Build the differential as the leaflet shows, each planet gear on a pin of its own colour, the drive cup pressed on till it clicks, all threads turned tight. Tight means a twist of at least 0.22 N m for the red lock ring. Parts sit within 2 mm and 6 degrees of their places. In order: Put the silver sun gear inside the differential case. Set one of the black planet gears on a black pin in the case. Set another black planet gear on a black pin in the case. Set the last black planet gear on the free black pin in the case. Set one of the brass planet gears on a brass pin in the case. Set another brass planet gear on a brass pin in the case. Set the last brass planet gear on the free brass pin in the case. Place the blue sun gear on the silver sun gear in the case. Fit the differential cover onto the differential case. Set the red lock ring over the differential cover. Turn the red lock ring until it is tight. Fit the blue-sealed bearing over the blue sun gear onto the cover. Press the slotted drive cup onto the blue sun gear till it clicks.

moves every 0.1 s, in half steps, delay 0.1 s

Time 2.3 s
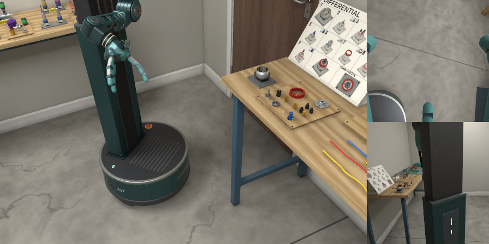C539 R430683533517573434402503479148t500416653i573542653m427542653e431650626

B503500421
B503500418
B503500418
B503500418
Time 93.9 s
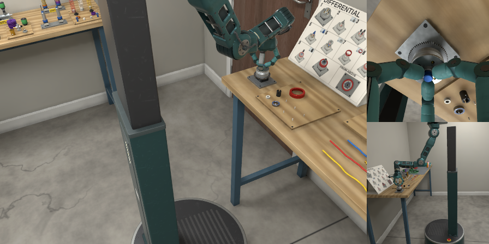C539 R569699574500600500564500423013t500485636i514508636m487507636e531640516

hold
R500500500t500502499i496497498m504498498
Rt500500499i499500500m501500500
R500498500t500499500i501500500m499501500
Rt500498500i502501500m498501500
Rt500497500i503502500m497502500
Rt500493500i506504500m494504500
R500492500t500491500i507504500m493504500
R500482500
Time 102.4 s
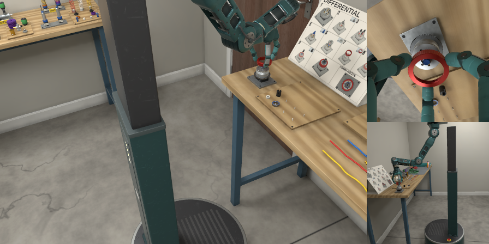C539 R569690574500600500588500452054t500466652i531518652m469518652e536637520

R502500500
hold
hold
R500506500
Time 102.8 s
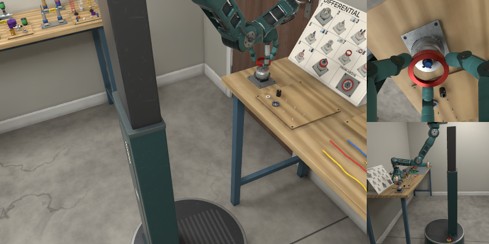C539 R569690574500600500588500452054t500466652i531518652m469518652e536636521

R500512500
R500514500
R500514500
R500514498
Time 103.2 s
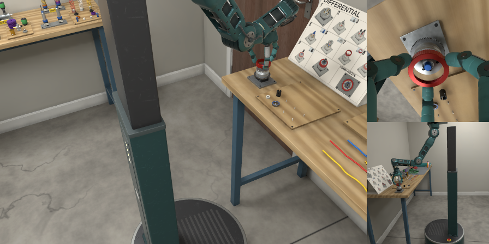C539 R569692574500600500588500452054t500466652i531518652m469518652e536636521

R500514500
R500514500
R500514500
R500512500
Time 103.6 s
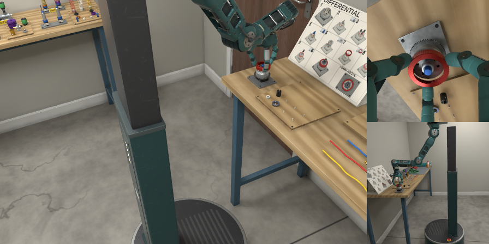C539 R569695574500600500588500452054t500466652i531518652m469518652e536636521

R500512500500506500500
R500508500500542500500
R500504500500582498500
R502500500500602498500
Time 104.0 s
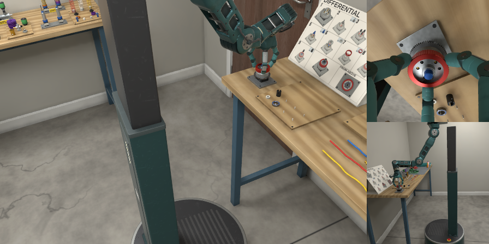C539 R568697574500600499577500436054t500466652i531518652m469518652e535637520

R502500498500606500500
R500502498500606500500
R500502498500606498500
R500500498500608498500
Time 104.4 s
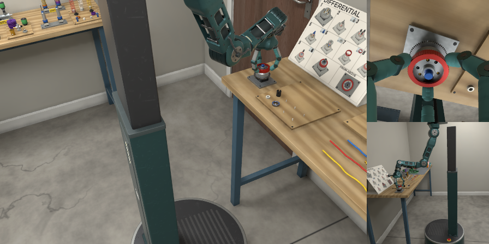C539 R569697574499600499512499401054t500466652i531518652m469518652e525644512

R500500498500600498500
R500500500500564498500
hold
R500500500500504500500
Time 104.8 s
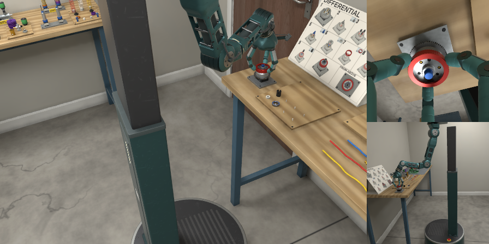C539 R569697574500600500457500410054t500466652i531518652m469518652e518647509

hold
Rt500507498i492496498m508495498
Rt500502499i497498499m503498499
R500498500t500499500i501500500m499500500
Rt500499500m499501500
Rt500498500i501501500m498501500
Rt500498500i502501500m498501500
R500498498t500498500
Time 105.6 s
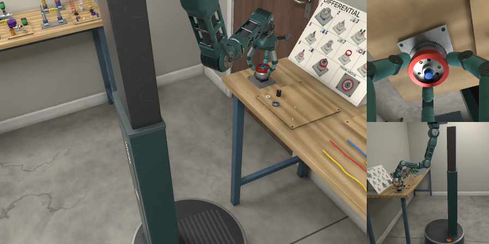C539 R569697574500600500456500410058t500463652i533519652m467519652e518647509

R500490498t500498500
R500482498500498500500t500498500
R500476500500484500500
R500478500500472500500
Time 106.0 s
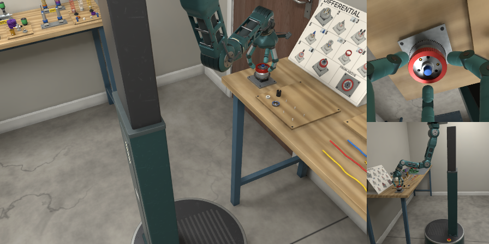C539 R569695574500600500458500409062t500461652i534520652m466520652e518647509

R502484500500478500500
hold
hold
hold
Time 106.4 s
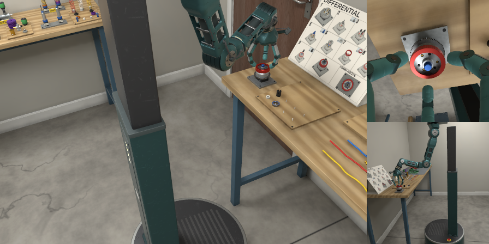C539 R569692574500600500469500405062t500460652i534520652m466520652e520646509

R498500500500478500500t500505500i496498500m504498500
R498498500500458500500t500511500i491495500m509495500
R500498500500448500500t500512500i490494500m510494500
R502500500500448500500t500502499i497498499m503498499
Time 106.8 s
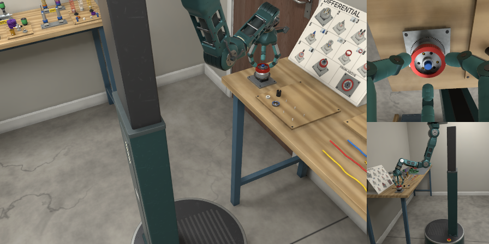C539 R568692574500600500488500401050t500467652i529517652m471517652e521646509

R502500500500448502500t500506498i492495498m508496498
R500500500500446502500t500502500i498499500m502499500
R500500500500446500500t500504500i497498500m503498500
R500500500500448500500t500505499i495497498m505497498
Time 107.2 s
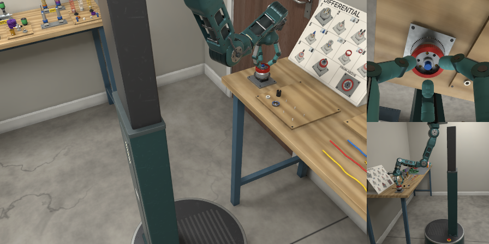C539 R568692574500600500527500404037t500473652i523513651m477513651e525644512

R500500500500448500500t500499501i500500501m499500501
R502500500500448500500t500502499i497498499m503498499
R500500500500448500500t500497501i503502502m497502502
R500500500500450500500
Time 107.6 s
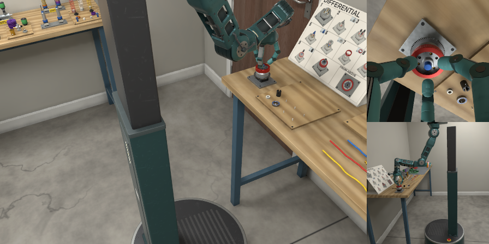C539 R569692574500600500560500420033t500475651i521512651m479512651e530641515

R500510500500468500500t500498501
R500520500500496502500
R500516498498548500500
R500508498498596500500
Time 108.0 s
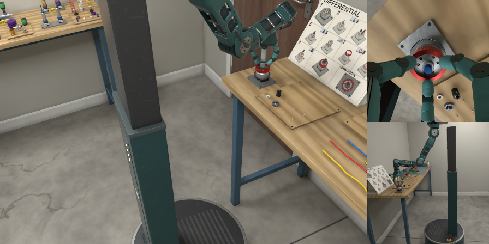C539 R569694574500600500571500429037t500473652i523513652m476514652e533639518

R498508498500620500500
R498508498500626500500
R498508498500624500500
R498506500500612500500i501501501
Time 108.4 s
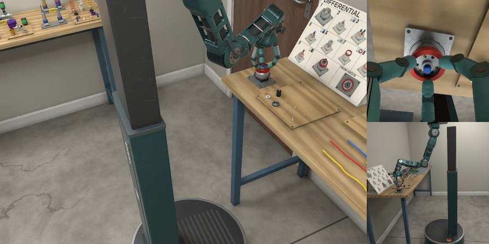C539 R569694574500600500496500400037t500473652i523513652m477514652e524645511

R498496500500536500500
R498486500500448500500
R502486500500394500500
R504492502502378500500
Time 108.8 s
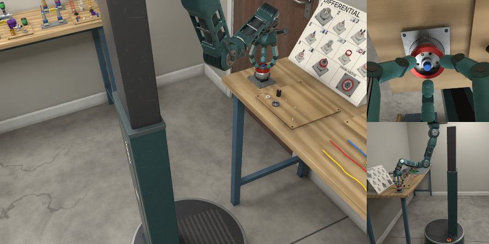C539 R568693574500600499490499400038t500473652i524514653m476514652e521646509

R502506500502376500500
R502518502502382500500
R500516502500456500500
R500508502500550502500
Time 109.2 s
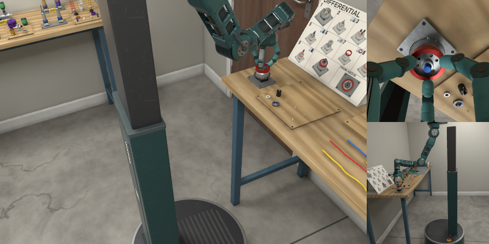C539 R569694574501600500567500425038t500473652i523513653m476514652e531641516

R498508498498608500500i501500500
R498508498500624500500
R498508498500626500500
R498506500500622500500
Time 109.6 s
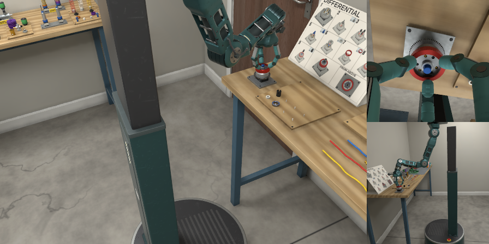C539 R569694574500600499501499400038t500473652i523513652m476514652e524644511

R498498500502554500500
R500488500502462500500
R502484500500402498500
R504488502500382498500
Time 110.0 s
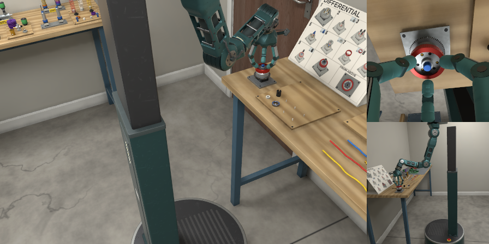C539 R568693574499600500487499401038t500473652i524514652m476514652e520646509

R502504500502376500500
R502518502502376500500
R500518502502438500500
R500508502500534500500
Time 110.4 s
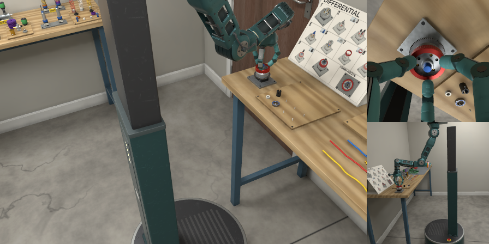C539 R569694574500600500566500424038t500473652i524514652m476514652e530641515

R500508498498600500500
R500508498500624500500
R500508498500626500500m501499500
R500508500500624500500
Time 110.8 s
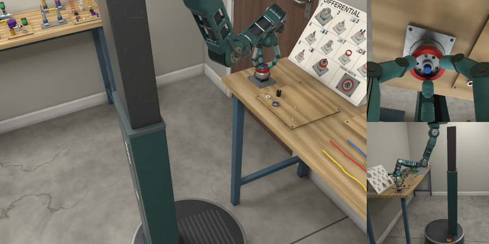C539 R569694574500600499505499400038t500473652i523514652m476514652e525644512

R500500500502570498500
R500490500502480498500
R502484500500412500500i500500501
R504488502500384500500
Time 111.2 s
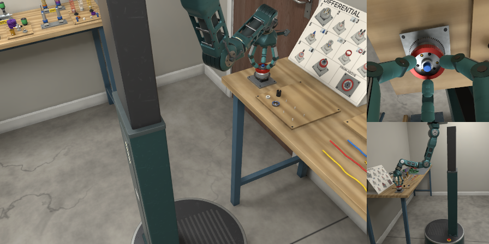C539 R568693574499600500483500401038t500473652i524514652m477514652e520646509

R502500502502376500500
R502514502502376500500
R500518502502422500500i500500499
R500512500500514500500
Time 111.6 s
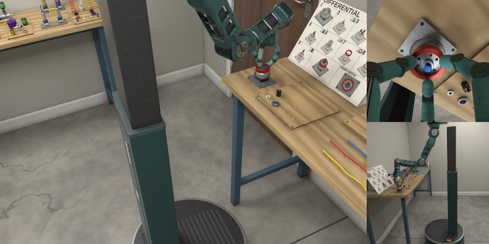C539 R569694574500600500563500422038t500473652i523514653m477514652e530641515

R498508498498590500500
R498506498500622500500
R498506498500626500500
R500506498500624500500i501500501
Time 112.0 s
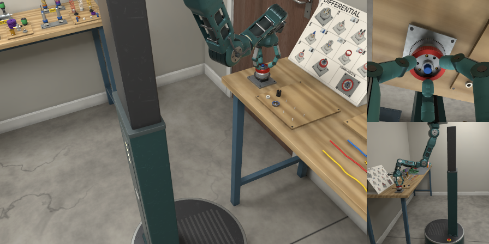C539 R569694574500600500509500400037t500473652i523514652m477513652e525644512

R500502500500586498500
R500492500500498498500
R502484500500422500500t500500501
R504486500502386500500
